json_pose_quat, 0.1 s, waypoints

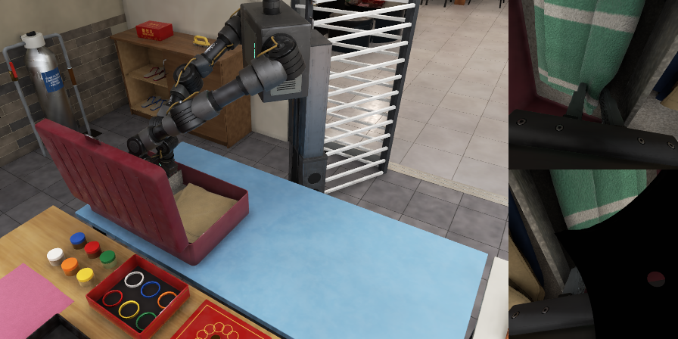R 549 12 49, 23 -14 -96, 63 -73 26, 24. L 669 114 50, 27 -10 -96, -63 73 -26, 24. Base. Camera 445 1483 1104, -17 -80 -58, -97 22 -3
{"right": {"position": [0.549, 0.012, 0.049], "rotation": [0.107, 0.927, 0.349, 0.086], "gripper": 0.024}, "left": {"position": [0.669, 0.114, 0.050], "rotation": [0.112, -0.353, 0.924, -0.096], "gripper": 0.024}, "base": [0.000, 0.000, 0.000]}

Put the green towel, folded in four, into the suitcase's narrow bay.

{"right": {"position": [0.551, 0.009, 0.049], "rotation": [0.108, 0.927, 0.347, 0.087]}, "left": {"position": [0.670, 0.112, 0.050], "rotation": [0.114, -0.353, 0.924, -0.097]}, "base": [0.000, 0.000, -0.001]}
